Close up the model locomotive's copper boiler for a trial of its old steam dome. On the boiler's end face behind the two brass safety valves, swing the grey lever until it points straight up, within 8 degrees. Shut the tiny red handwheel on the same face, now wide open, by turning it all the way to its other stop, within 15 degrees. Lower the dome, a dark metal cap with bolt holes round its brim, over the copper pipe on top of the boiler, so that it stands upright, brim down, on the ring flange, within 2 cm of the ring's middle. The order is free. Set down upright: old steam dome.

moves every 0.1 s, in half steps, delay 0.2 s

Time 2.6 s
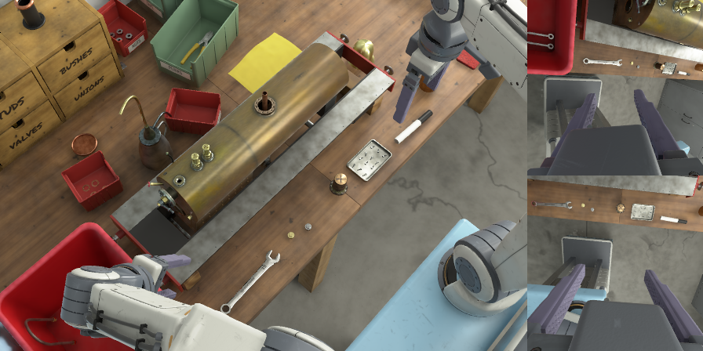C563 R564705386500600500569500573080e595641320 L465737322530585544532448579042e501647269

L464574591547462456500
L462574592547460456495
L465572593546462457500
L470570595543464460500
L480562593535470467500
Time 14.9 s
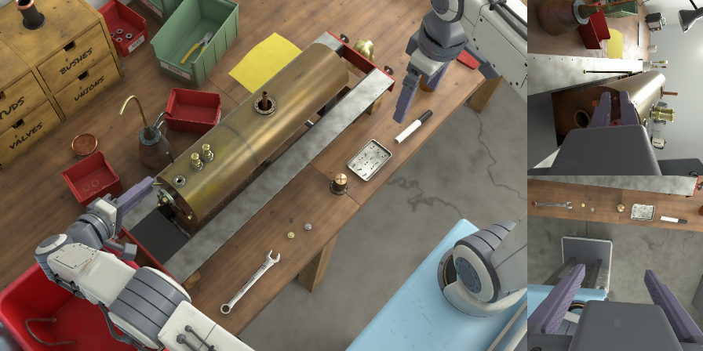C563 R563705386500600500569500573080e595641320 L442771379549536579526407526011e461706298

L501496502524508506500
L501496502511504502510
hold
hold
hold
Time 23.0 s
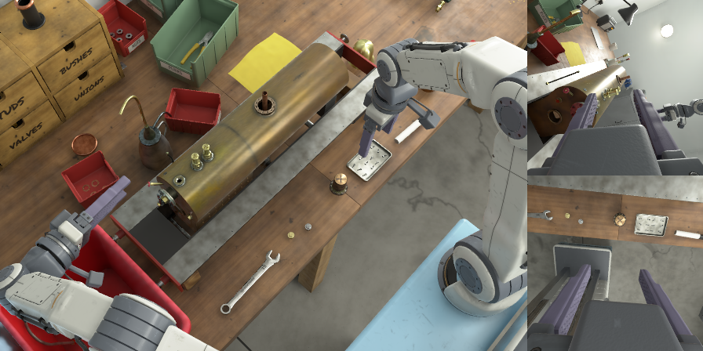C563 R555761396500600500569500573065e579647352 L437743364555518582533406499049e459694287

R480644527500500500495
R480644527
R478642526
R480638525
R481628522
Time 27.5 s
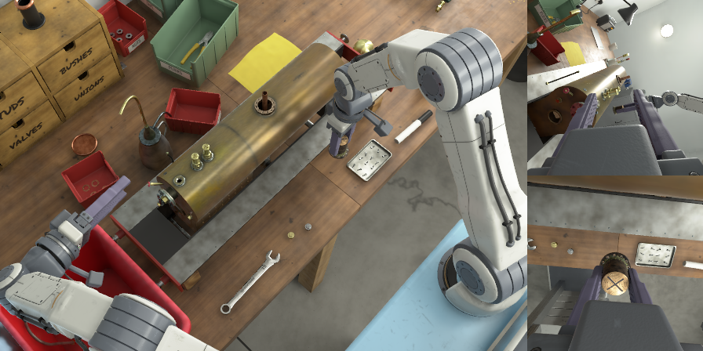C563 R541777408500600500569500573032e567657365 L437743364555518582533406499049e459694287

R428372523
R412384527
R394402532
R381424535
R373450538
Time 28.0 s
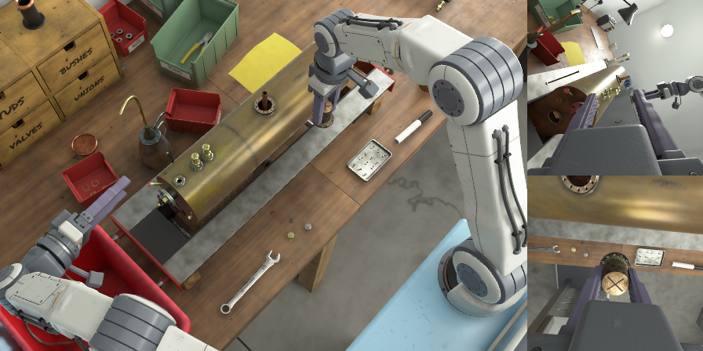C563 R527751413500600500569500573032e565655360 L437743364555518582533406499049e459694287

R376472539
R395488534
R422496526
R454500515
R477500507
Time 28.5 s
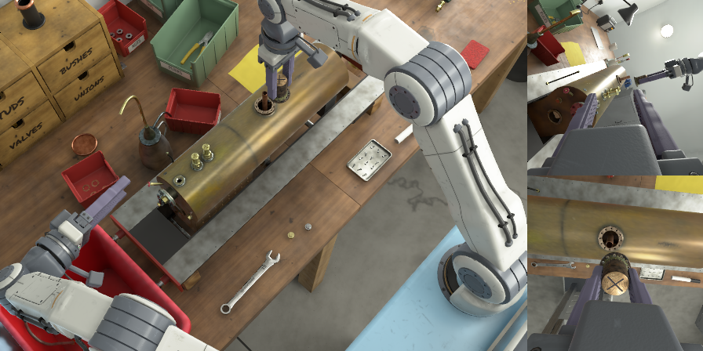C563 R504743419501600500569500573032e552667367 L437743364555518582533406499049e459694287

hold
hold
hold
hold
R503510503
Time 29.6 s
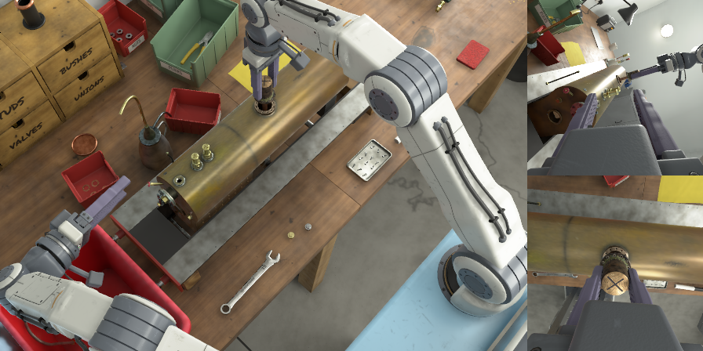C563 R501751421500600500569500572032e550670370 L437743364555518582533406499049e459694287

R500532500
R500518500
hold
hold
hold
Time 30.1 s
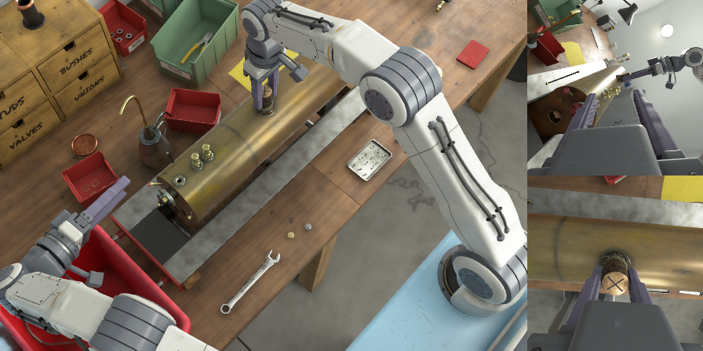C563 R501758421500600500569500572032e549672370 L437743364555518582533406499049e459694287

R500502500500500500521
hold
hold
hold
R500498500
R500486500
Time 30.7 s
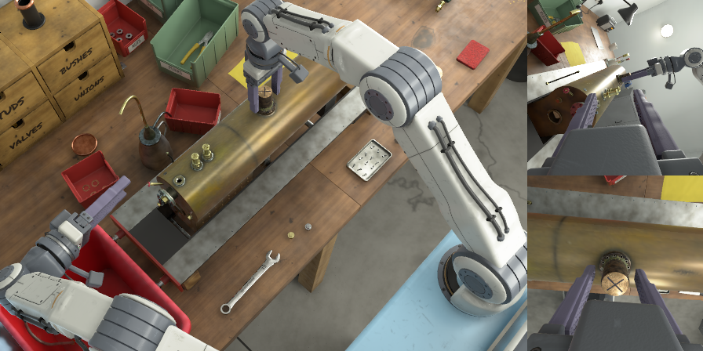C563 R501758421500600500569500572053e549672370 L437743364555518582533406499049e459694287

R502468499
R505436496
R509408490
R520390479
R533390468
R534412466
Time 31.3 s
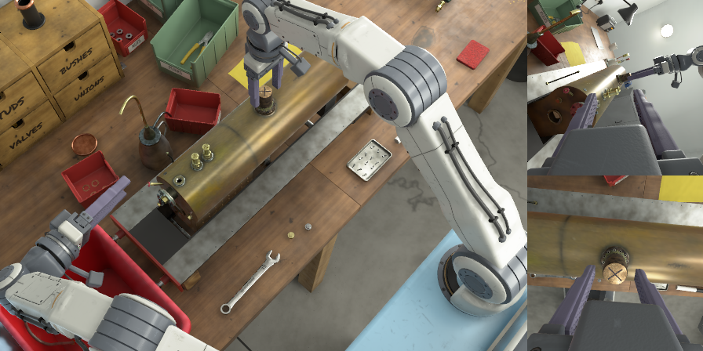C563 R501748421500600501569500572053e552667368 L437743364555518582533406499049e459694287

R530436471
R517464483
hold
hold
hold
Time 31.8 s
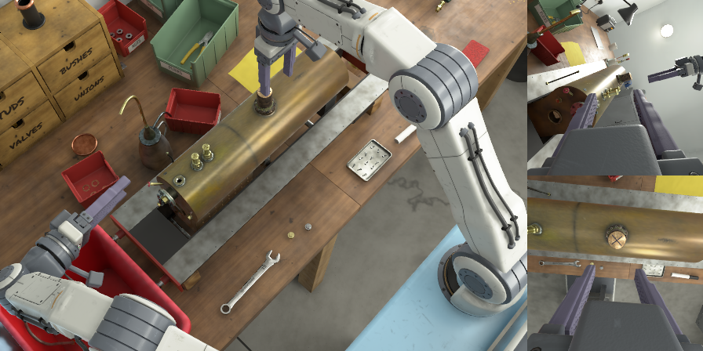C563 R507733415500600501569500572053e557660362 L437743364555518582533406499049e459694287

hold
hold
hold
hold
hold
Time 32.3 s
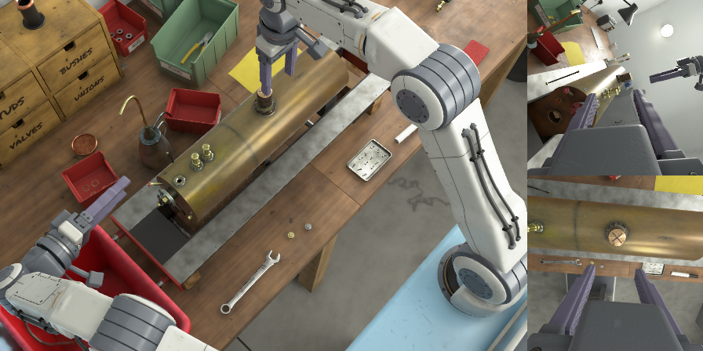C563 R507733415500600500569500572053e557660362 L437743364555518582533406499049e459694287

hold
hold
hold
hold
hold
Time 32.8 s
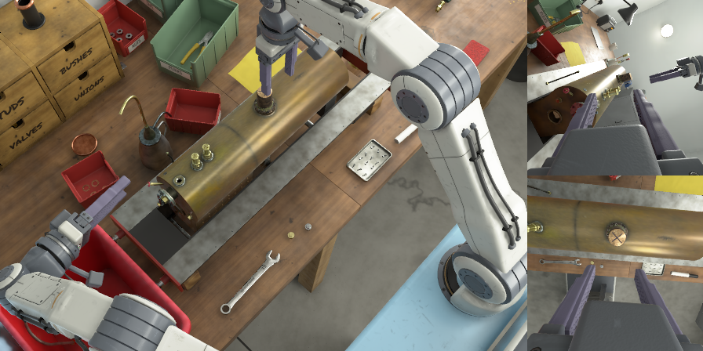C563 R507733415500600500569500572053e557660362 L437743364555518582533406499049e459694287

done
